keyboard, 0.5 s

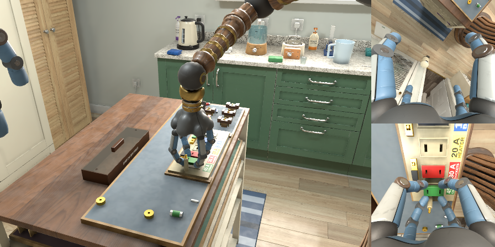R 12 602 903, 0 100 0, 43 0 -90, 44, tips 0 -32 179, 32 0 178, 0 32 178, -32 0 179. L -296 153 354, 0 100 0, 49 0 87, 195, tips 0 110 179, 110 0 179, 0 -110 179, -110 0 179. Base. Camera 664, -1 46 89, 100 2 0

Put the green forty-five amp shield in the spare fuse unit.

R> a1 s1 x15 middle 1 -1 -1 ring 0 -2 -1
